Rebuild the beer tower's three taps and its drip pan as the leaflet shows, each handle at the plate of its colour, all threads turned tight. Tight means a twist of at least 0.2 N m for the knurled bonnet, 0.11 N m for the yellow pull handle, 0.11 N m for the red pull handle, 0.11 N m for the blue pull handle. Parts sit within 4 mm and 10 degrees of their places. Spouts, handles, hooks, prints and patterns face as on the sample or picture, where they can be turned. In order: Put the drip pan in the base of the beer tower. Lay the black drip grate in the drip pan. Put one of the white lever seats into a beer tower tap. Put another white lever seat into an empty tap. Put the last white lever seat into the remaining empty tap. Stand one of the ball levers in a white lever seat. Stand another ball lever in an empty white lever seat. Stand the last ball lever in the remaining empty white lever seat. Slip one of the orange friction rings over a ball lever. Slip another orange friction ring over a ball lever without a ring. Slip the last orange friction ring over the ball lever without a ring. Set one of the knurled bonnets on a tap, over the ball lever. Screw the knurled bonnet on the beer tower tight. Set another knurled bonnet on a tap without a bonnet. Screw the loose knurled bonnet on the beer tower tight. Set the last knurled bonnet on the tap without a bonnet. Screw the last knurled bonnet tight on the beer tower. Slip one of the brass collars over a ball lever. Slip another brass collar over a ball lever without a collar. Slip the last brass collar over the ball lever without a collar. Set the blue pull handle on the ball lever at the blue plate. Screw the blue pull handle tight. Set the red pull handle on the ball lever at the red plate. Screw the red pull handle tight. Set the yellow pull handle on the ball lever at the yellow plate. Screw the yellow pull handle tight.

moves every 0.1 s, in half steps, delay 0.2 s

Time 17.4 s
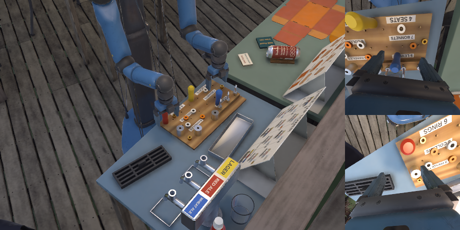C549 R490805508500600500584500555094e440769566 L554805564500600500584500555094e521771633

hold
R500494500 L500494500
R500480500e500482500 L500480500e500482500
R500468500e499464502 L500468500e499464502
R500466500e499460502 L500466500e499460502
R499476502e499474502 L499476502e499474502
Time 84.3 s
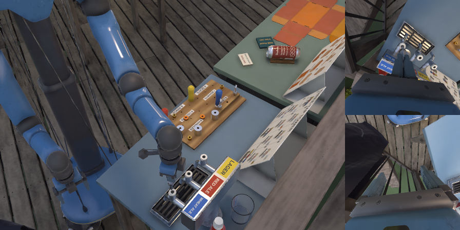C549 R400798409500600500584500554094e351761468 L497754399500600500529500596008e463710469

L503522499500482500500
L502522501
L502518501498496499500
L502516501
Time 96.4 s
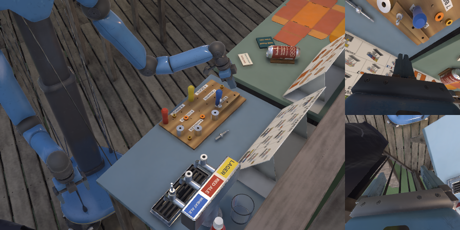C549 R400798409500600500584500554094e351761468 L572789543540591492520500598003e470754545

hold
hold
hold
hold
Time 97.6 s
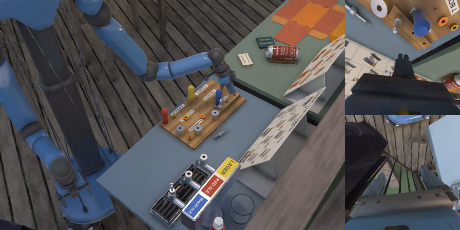C549 R400809409500600500584500554094e351770468 L572800543540591492520500598003e470762545

hold
hold
hold
hold
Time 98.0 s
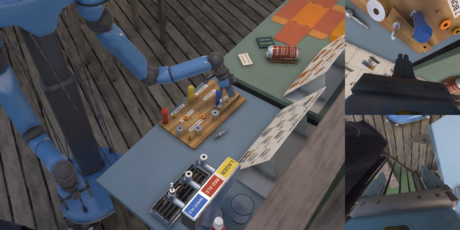C549 R401813409500600500584500554094e351777468 L571804543540591492520500598003e470769545

hold
L495494487501494503519
L488492468500486509500
L480508443500470520500
L472528422498454528500
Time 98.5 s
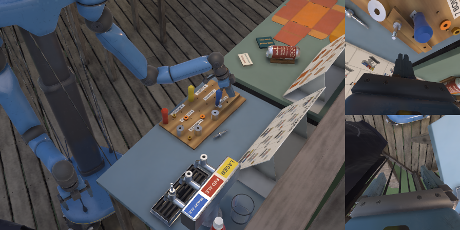C549 R401813409500600500584500554094e351777468 L571803542539592493518500598003e470769545

L468544415495440535500
L471554419493434541500
L473556418490436542500
L476554417488442536500
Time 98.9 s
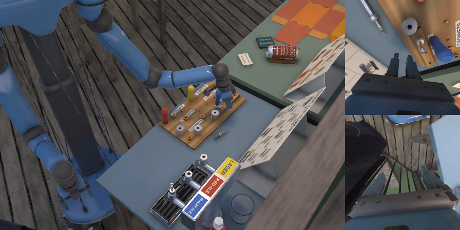C549 R400813409500600500584500554094e351777468 L566807529525597500492502600022e475766537

L483542431491458525500
L487528450494476513500
L494512475496488505500
L496504494
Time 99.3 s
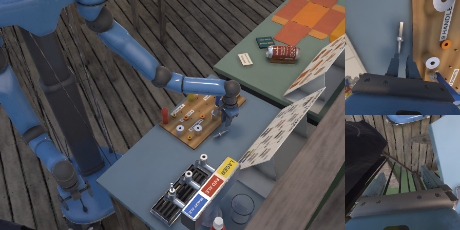C549 R401813409500600500584500554094e351777468 L561819511497600498449500586022e486757530

hold
hold
L501526503498502499500
L499550502498504499500
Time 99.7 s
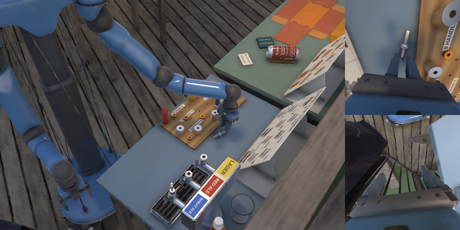C549 R400813409500600500584500554094e351777468 L560822506493600496442500581022e487756529

L498546499
L498530499500500500478
L498514499
hold
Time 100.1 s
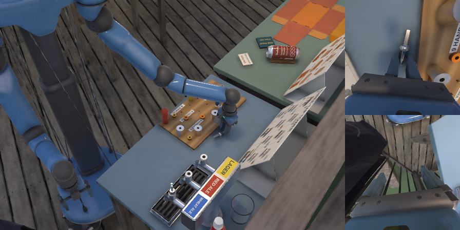C549 R400813409500600500584500554094e351777468 L560830507493600495443500582022e488755529

hold
L497500501
hold
L500496500
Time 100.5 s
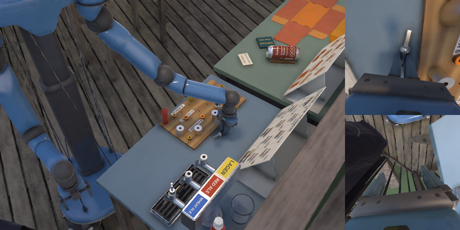C549 R400813409500600500584500554094e351777468 L559832506493600495443500582008e488754528

L500478500501502498500
L499456497502504496500
L489436484507510490500
L482420468511516481500
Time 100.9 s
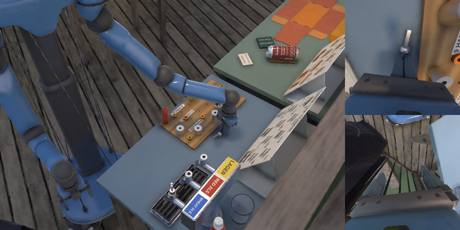C549 R401813409500600500584500554094e351777468 L559830506494600495443500582007e487755529

L470420449511522474500
L463424435509524469500
L460428427507528464500
L460432423504532458500
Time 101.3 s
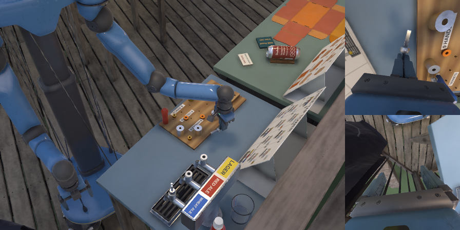C549 R401813409500600500584500554094e351777468 L557816502504600500451502587007e477763526

L462436424500532452500
L464436425497532448500
L465438427496532446500
L465440427495532443500
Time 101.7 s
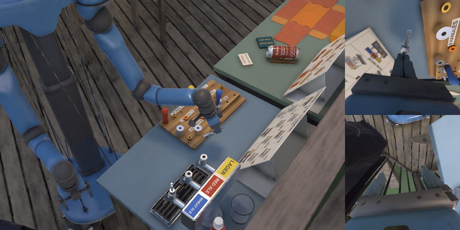C549 R400813409500600500584500554094e351777468 L547799483538592500476510597007e460771523

L465440427497532444500
L465440427497530444500
L464440425499530443500
L459440420499532443500
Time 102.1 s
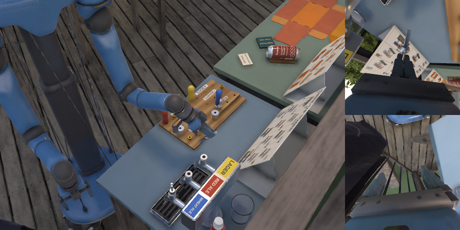C549 R400813409500600500584500554094e351777468 L540787470567573486502517599007e445776527

L455438414498534446500
L451440410496532450500
L450444407494530456500
L451446404490530463500
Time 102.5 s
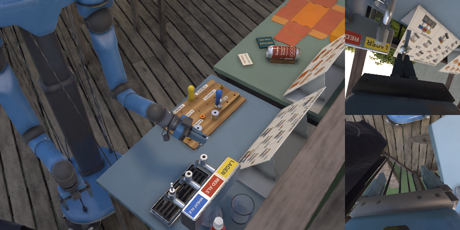C549 R400813409500600500584500554094e351777468 L530772450587535465534509593007e436778532

L451450404490526469500
L454456407488522473500
L464466425488518482500
L475478449492512488500
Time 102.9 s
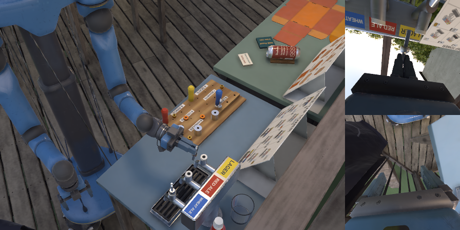C549 R400813409500600500584500554094e351777468 L521761432584510447553502585007e435778529

L487488475494506493500
hold
hold
hold
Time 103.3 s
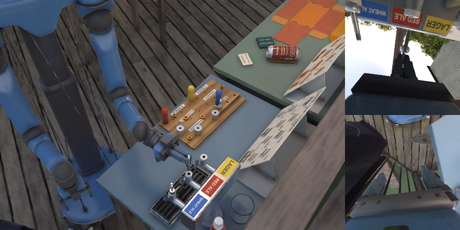C549 R400813409500600500584500554094e351777468 L513755417578494438562500578007e436777524

L502514501
L500528500
L500526500
L500518500
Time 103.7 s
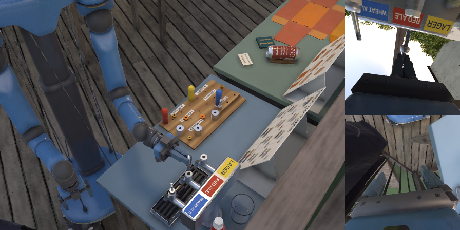C549 R400813409500600500584500554094e351777468 L513756417578494438563500578007e436777525

L499516502
L499518502
L500520500
L500524500
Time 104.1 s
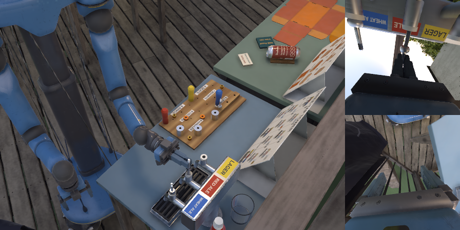C549 R400813409500600500584500554094e351777468 L513761417578494438563500578007e435777526

L500526500
L500526500
L500518500
L499512502
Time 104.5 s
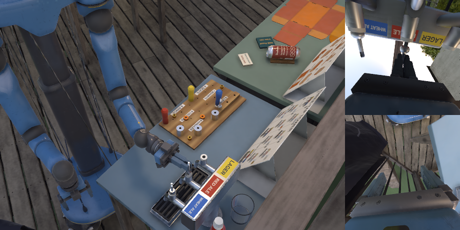C549 R400813409500600500584500554094e351777468 L513766417578494438563500578007e435778526

L499506502
hold
hold
L502500501502500501515
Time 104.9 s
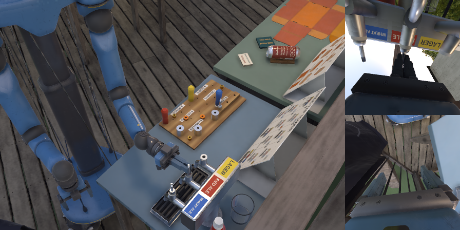C549 R400813409500600500584500554094e351777468 L513769417578494437563500578007e435778526

hold
L502500501500500500500
hold
hold
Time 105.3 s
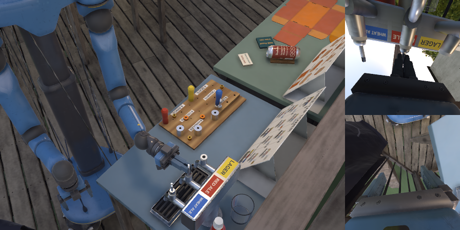C549 R400813409500600500584500554094e351777468 L513769417578495437563500578007e435778526

hold
hold
hold
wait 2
L498500499
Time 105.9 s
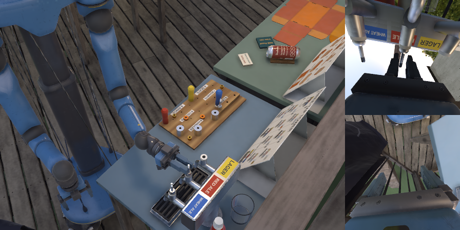C549 R400813409500600500584500554094e351777468 L514769417578494437563500578022e435778526

L496500498
hold
hold
L500498500
hold
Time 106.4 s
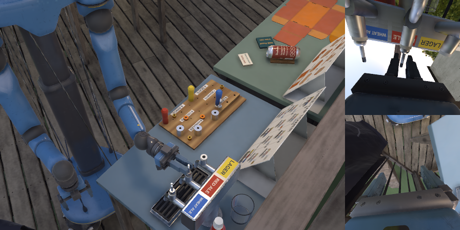C549 R400813409500600500584500554094e351777468 L513769417578494437563500578022e435778526

R500490500e500490500 L500490500e500490500
R500474500e500474500 L500474500e500472500
R500458500e500460500 L499458502e500460500
R499450502e500456500 L499450502e500458500
R499450502e501458498 L499450502e500458500
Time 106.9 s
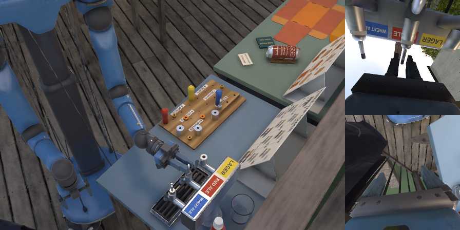C549 R401810409500600500584500554094e351774468 L513767416578494437563500578022e435775526

R500456500e500460500 L500454500e500460500
R500468500e499460502 L500468500e500460500
R500486500e498474504 L500486500e500474500
R500498500 L500498500
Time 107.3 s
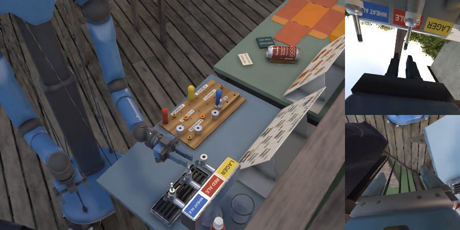C549 R400798409500600500584500554094e351765468 L513755417578494437563500578022e435766526

hold
hold
hold
L504492511502500501500
L508486526503500503500
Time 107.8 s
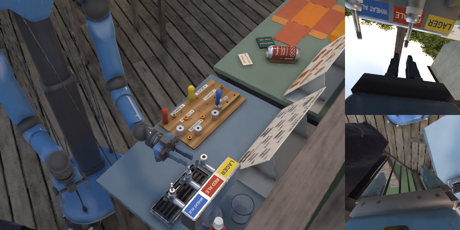C549 R400798409500600500584500554094e351761468 L513754417578494437563500578022e435762526

L518492552506500507500
L527504578510500511500
L533516592511502514500
L538524596512502516500
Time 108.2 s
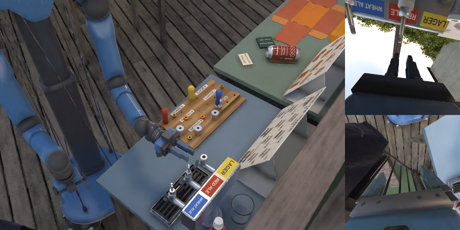C549 R400798409500600500584500554094e351761468 L515753422578498437563500578022e434763530

L538532596513500519500
L537538593517500521500
L536542591519502522500
L537544589520502524500
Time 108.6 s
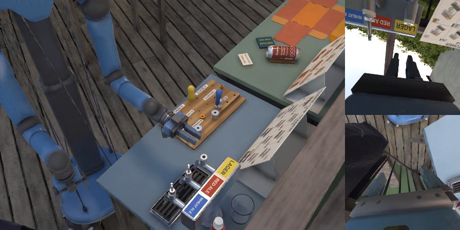C549 R400798409500600500584500554094e351761468 L522757441577512437563500577022e429764541

L535548588522502525500
L534548590523502526500
L533546592523502528500
L536546591523502528500
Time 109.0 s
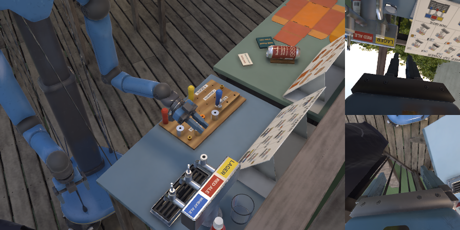C549 R400798409500600500584500554094e351761468 L530766461572534439564500577022e426764544

L535548593524500529500
L535546593525500527500
L534544594523500526500
L534542596523500526500
